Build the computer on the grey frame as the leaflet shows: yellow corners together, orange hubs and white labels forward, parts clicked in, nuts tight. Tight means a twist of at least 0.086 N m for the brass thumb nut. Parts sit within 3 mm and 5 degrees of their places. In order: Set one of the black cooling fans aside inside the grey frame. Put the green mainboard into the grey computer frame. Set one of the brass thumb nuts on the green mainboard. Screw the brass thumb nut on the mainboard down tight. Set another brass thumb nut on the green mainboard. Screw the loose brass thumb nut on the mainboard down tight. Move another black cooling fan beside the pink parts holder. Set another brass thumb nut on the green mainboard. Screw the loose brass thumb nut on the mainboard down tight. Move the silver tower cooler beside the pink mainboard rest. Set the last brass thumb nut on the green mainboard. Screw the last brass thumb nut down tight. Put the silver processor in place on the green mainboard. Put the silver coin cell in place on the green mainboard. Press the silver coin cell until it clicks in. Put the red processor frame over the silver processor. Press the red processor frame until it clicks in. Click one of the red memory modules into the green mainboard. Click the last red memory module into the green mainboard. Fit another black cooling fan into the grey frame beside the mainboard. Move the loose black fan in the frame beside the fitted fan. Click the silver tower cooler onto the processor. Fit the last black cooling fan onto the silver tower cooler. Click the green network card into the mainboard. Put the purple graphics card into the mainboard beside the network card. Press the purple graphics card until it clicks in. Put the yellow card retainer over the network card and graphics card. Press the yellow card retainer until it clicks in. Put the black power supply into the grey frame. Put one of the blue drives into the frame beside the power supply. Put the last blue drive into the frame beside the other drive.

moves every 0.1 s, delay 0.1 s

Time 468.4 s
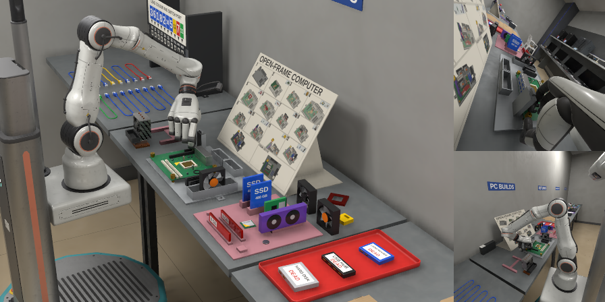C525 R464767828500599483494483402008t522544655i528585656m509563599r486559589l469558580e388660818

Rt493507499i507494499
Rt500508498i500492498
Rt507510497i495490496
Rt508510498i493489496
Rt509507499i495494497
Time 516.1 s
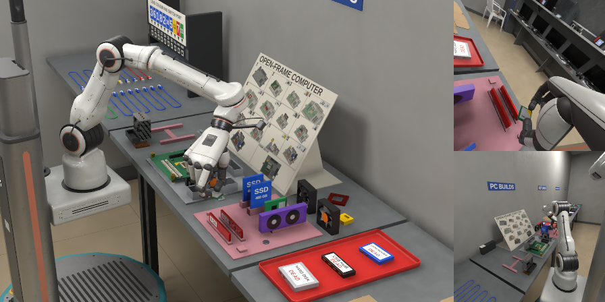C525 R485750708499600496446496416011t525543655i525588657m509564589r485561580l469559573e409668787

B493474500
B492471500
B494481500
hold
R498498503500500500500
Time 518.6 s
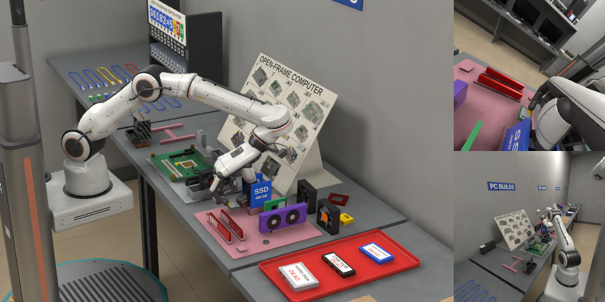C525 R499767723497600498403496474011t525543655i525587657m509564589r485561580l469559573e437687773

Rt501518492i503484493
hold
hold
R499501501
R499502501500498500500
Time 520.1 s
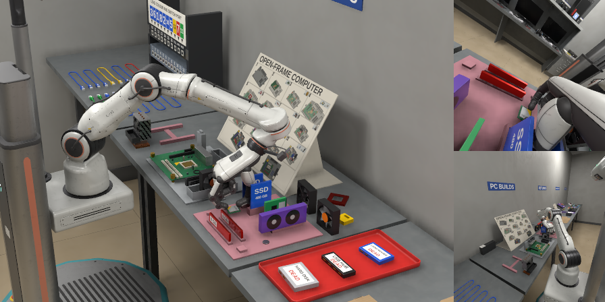C525 R499769722498600499404498472011t526544655i526588658m509564589r485561580l469559573e436686773

R495500495500493501500
R495501494500495500500
R496502496500497500500
R497503499
R499502500499499500500
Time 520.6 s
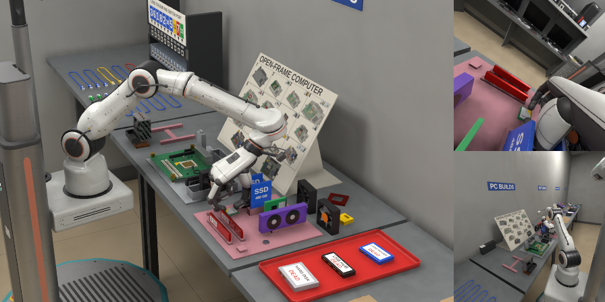C525 R497770720497600499407497463011t525544655i526588658m509564589r485561580l469559573e434684774

hold
hold
R499501500500501500500
R499501498500502499500
R499501498
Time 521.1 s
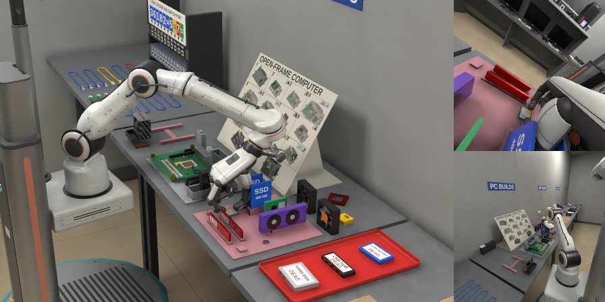C525 R497771719498600498407497463011t525544655i526588658m509564589r485561580l469559573e434684773

hold
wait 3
R499499500
R499500500
R499502500
R499502501
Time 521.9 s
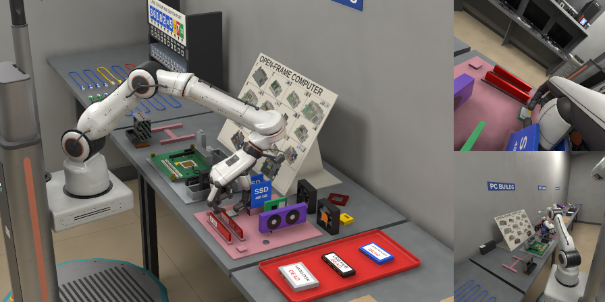C525 R497771719498600498407498464011t525544655i526588658m509564589r485561580l469559573e434684773

R499502501
R499499501
hold
hold
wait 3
Rt500510496i501489495
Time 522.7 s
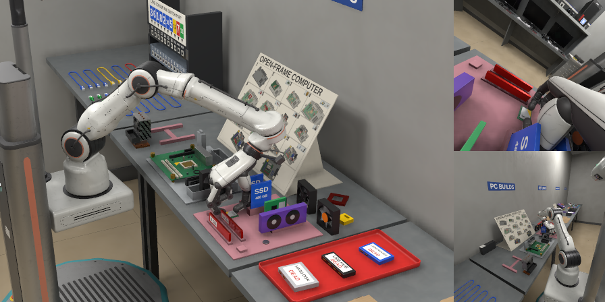C525 R497772719498600498407498464011t525543655i526588657m509564589r485561580l469559573e434684773

Rt500502499i500498499
Rt500499500i500501500
Rt500498500i500502500
Rt500497500i500503500
Rt500496500i500503500
Rt499494500i499505500m500499505r500498503l501498503
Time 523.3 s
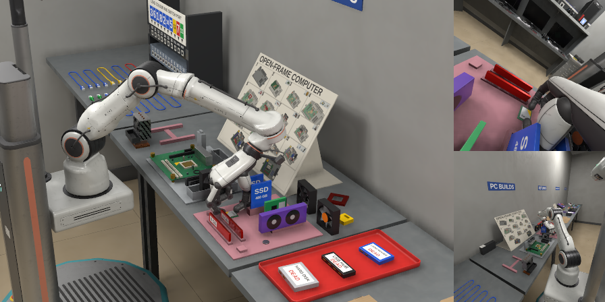C525 R497772719498600498407498464014t525542655i525590657m509564589r485561580l469559573e434684773

Rm500498510r501496505l501497504
Rt499498499i499503499m500497511r500497509l501498507
Rt499500499i500501499m500500509r500499507l500499505
Rm500500506r500500504
Rm500501504r500500503l500500502
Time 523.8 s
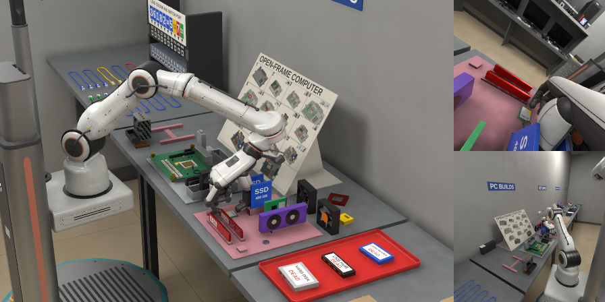C525 R497772719498600498407498464020t524537654i524595656m509561601r486558588l469556580e434684773

Rt499501500r500500503l501500502
Rr500500503l501500502
Rm500500501r500500503l501500502
R499495500l500500502
R499485500t499501500
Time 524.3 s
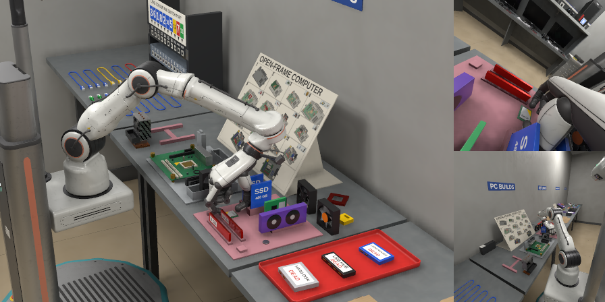C525 R497772719498600498407498464020t524537654i524595656m509562605r486557593l470556583e434684773

R499472501t499497500i499503500
R499458501t500497500l501499501
R498451500500497500500
R494451497500491500500i500501500
R489462494500483501500
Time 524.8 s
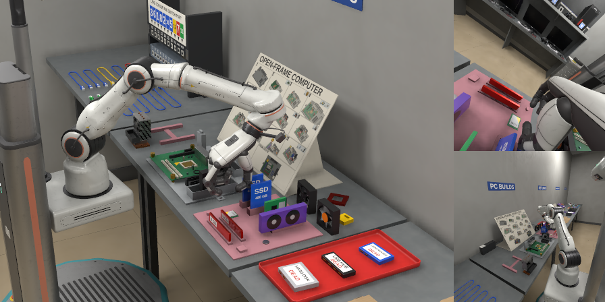C525 R497752719499600498408498460024t523535654i524598656m509562605r486557594l470555585e431681774

R485482492500475501500
R484499491499470501500
R484507492499468500500
R487509494499468499500
R492509496499468499500
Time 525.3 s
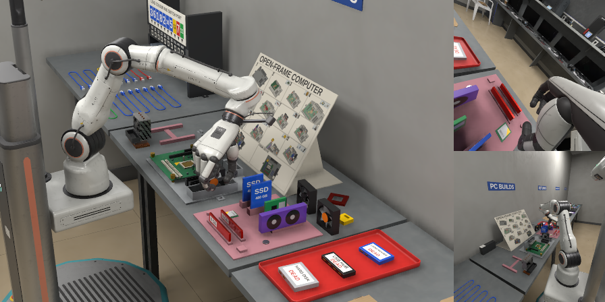C525 R489747714499600498440497420024t523534654i524598656m509562605r486557594l470555585e413667781

R498509498499467500500
R504510501499467500500
R509510504499467499500
R514510506500467499500
R516509507500467499500
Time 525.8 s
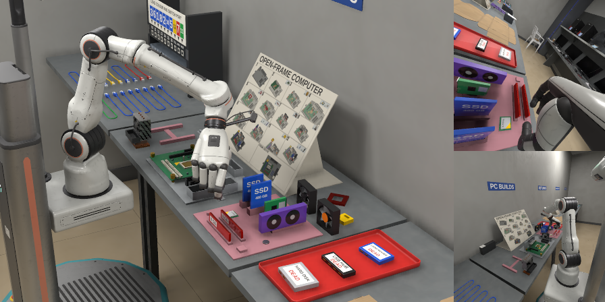C525 R491753714500600497498497400024t523534654i524598656m509562605r486557594l470555585e396660787

R516508507499471498500
R513507506499476498500
R509505504500483498500
R506503502500490498500
R503501501500495499500
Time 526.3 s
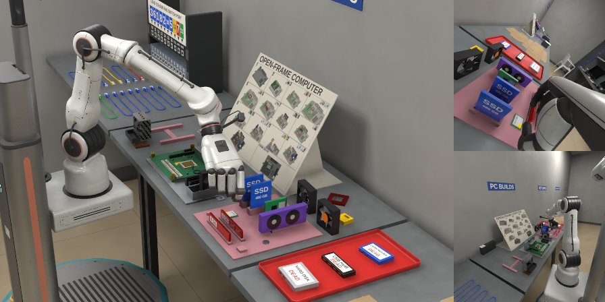C525 R499757716502600496542496409024t523534654i524598656m509562605r486557594l470555585e391659788

hold
hold
hold
hold
hold
hold
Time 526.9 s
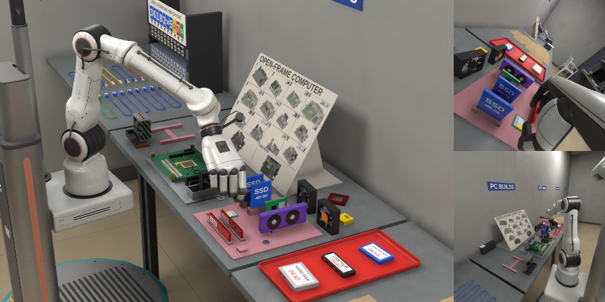C525 R499757716502600496544496411024t523534654i524598656m509562605r486557594l470555585e391659788

hold
hold
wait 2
R501508501
R503518502
R505526503
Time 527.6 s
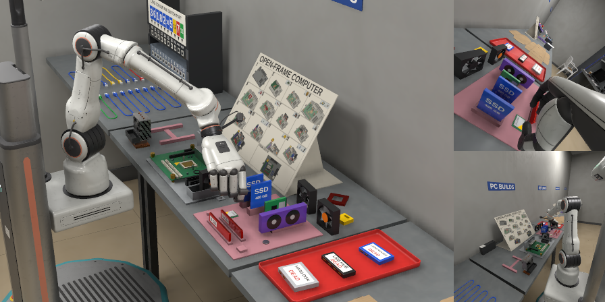C525 R499758716502600496544496410024t523534654i524598656m509562605r486557594l470555585e391659788

R506527503
R504522502
R502515502
hold
R500501501
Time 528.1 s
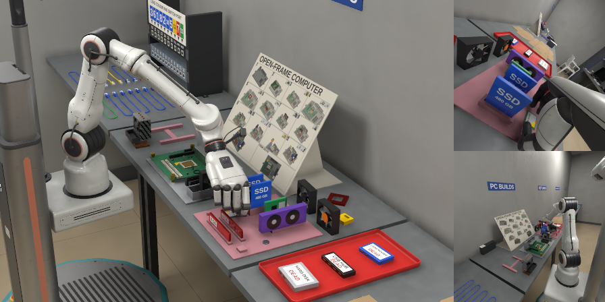C525 R502771717502600496544496410024t523534654i524598656m509562605r486557594l470555585e397661785

hold
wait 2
R499500500
R499501500
R500502500
R500502501
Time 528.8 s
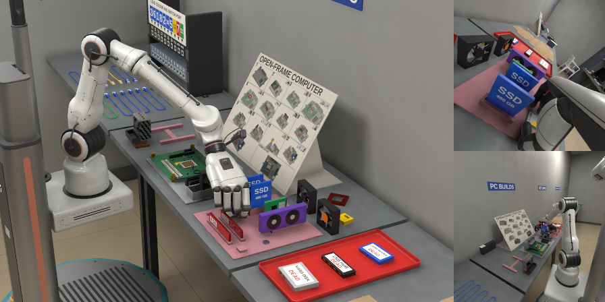C525 R502771718502600496544496410024t523534654i524598656m509562605r486557594l470555585e398661785

R500502501
hold
R500499500
R499499500
hold
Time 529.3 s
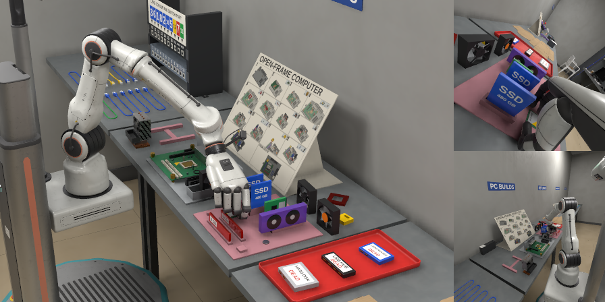C525 R502772718502600496544496410024t523535654i524598656m509562605r486557594l470555585e398661785

hold
hold
hold
hold
hold
Rt501504500i500497500
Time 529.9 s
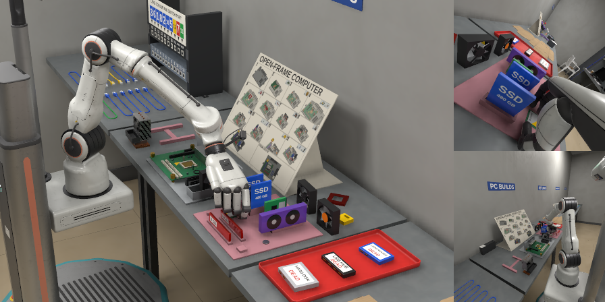C525 R502772718502600496544496410024t523535654i524598656m509562605r486557594l470555585e398661785

R500498501t501506500i500495500
Ri501495500
Ri501495500
R499500500i501495500
Rt500501500i500495500
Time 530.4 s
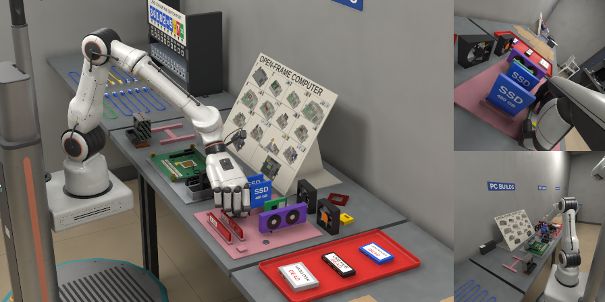C525 R502772718502600496544496410015t524541654i525592657m509562605r486557594l470555585e398661785

Rt500502500i500495500
Rt500503500i500495500
Rt500504500i501495500
Rt500502499i500497498r500500499
Rt501509496i502491495m500500497r500500496l500501497
Rt502515494i503485492m500499495l501500496
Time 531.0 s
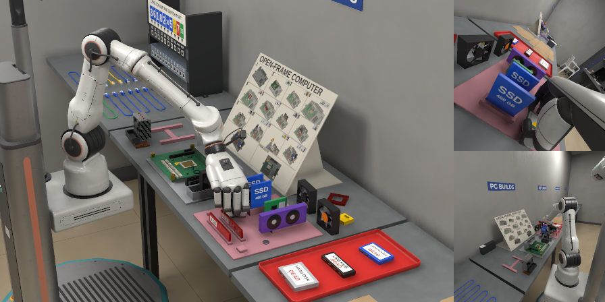C525 R502772718502600496544496410011t524542655i525587657m509562605r486557594l470555585e398661785

Rt502518493i503483491r500500496l501501496
Rt502519493i503482491m500500495r500500496l501501496
Rm500500495r500500496
Rt502519492m500500496r500501496l501501497
Ri504481490m500500496r500501496l500501497
